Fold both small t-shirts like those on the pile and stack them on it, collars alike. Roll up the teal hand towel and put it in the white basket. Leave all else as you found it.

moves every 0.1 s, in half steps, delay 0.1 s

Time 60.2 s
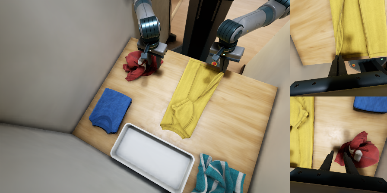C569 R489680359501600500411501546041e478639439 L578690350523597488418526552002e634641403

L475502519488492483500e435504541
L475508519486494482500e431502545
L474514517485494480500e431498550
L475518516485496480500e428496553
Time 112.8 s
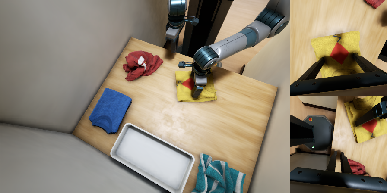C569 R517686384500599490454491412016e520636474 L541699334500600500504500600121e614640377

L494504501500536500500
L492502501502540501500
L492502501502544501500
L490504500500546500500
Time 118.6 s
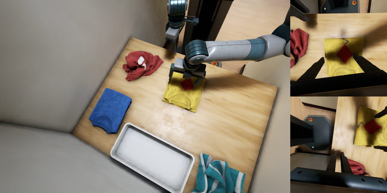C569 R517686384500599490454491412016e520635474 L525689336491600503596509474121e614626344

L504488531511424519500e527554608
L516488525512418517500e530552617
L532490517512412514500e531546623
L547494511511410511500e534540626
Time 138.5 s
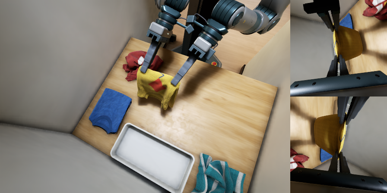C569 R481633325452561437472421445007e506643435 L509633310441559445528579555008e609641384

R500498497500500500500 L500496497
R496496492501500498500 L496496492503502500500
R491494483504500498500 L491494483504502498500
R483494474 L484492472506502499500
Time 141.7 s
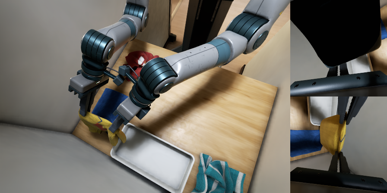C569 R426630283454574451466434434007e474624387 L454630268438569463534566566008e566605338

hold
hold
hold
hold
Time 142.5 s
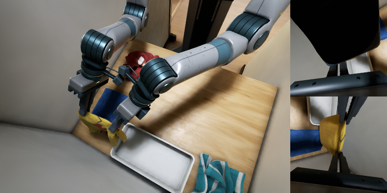C569 R426630283453573451466433434007e474624388 L454630269437569463534567566008e566605338

hold
hold
hold
hold
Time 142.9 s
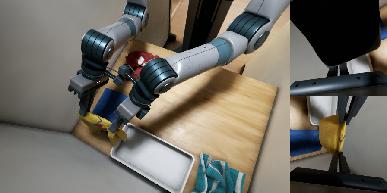C569 R426630283453573451466433434007e474624387 L454630269437569463534567567008e566605338

Le505494491
Le517486472
Le530478455
Le536468442
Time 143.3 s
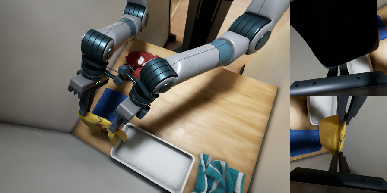C569 R426630283453573451466433434007e474624387 L454630269437569463534567566008e567604337

L504496501e539460437
Le537456437
Le534450437
Le531446441
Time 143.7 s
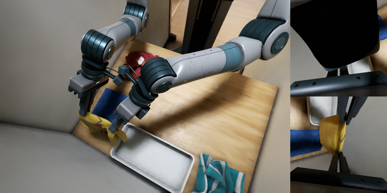C569 R426629283453573451466433434007e474624387 L454629268437568463534567566008e573600328

Le528440441
L505498504502502501500e523438444
Le521436448
Le515432451
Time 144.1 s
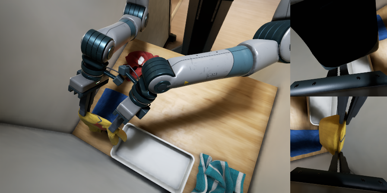C569 R426630283453573451466433434007e474624387 L454629269437568463534567566008e577592319

R492498504 L495498503e500434462
R465500506499500502500 L468502505499502502500e468448485
R439504510499502504500 L440504509
R419506513498502506500 L419506513498502503500
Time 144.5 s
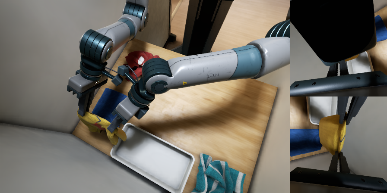C569 R425630283453573451466433434007e473624388 L453629269437568463534567566008e579582313

R412508515496502505500e462492513 L414506516498502503500
R416508516496502505500 L419508516496502505500e411478542
R428508515496502505500 L430508514
R440508512496502505500 L441506510496502505500
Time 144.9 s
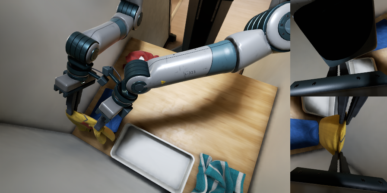C569 R410631285451571450467432435007e467623390 L438632271435567463533568565008e566579318

R451508507496502505500 L453508509
R461510508 L465508508496502505500
R473512505498502503500 L477512507
R488516503498502503500 L489516504496500502500
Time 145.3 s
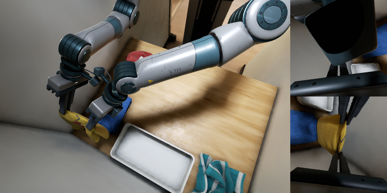C569 R402633286449570449467430436007e464623393 L430633271434565463533570564008e556577323

R496522502495500503500 L496522502496500502500
R500530500 L503530500496500502500
R500536500495500503500 L504536501496500502500
R500540500 L503540502496500502500
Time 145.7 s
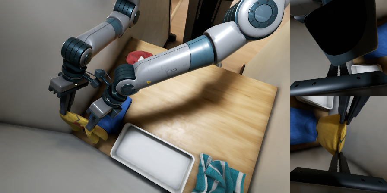C569 R401637286448568448468428438007e464624395 L429637271433564462532571562008e554578326

R502538501 L503538502496500502500
R503530500 L504530501
R504520501497500500500 L506520502
L505510504499500502500
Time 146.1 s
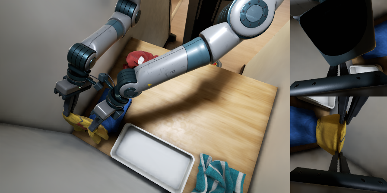C569 R400643286448567447468427439007e465626397 L429643271432562461532573561008e551580330

R503504502
hold
hold
hold
hold
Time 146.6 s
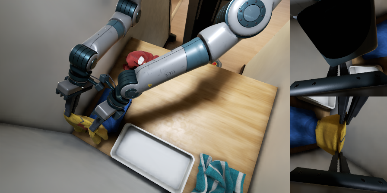C569 R401645286448567447468427439007e465626398 L429645271432562461531573561008e551581331

hold
L509494505
L511494506
R504494501
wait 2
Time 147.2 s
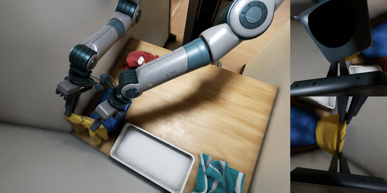C569 R401644286448567447468427439007e465626398 L429644271432562461531573561008e552581330

hold
R502498501
hold
R503502505 L507500508
R507506511 L510506513
R511512519 L512512520
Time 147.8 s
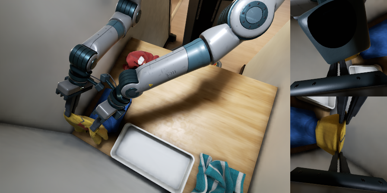C569 R401644286448567447468427439007e465626398 L429644271432562461531573561008e552581330

R513516523499500502500 L514516524499500502500
R514520524 L517518526
R515524527 L519522528
R516526528 L519524530
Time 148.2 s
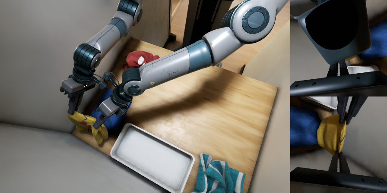C569 R402648289448566447469427440007e466628401 L431648274432562460531573560008e555585330

R518526529499500502500e519518525 L519526530497498500500
R517528531 L519528530
R518528532 L520528533
R518530535 L520528533
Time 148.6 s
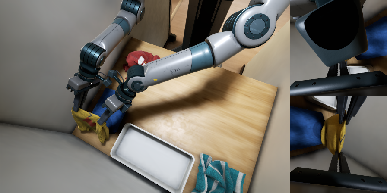C569 R404651293447566446469426440007e469631406 L433652278432561460531574560008e558590330

R520530533499500502500 L520530536
R518532535 L521532534
R518532535 L523534536
R520534536 L522532537497500500500
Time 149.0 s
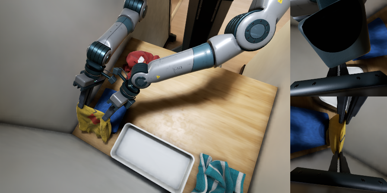C569 R407657298447565446469426440007e472634411 L436657284432561459531574560008e562595332

R520534536499500502500 L522534537e516528515
R522534537 L520534539e516528515
R522534537 L522536537
R522534537 L522534537
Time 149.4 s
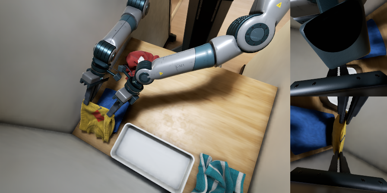C569 R410663304447565446470426441007e474636418 L439663289432561458531575559008e565600334

R520536539499500502500 L522534537499498502500
R517528531 L518528532
R511518521
hold
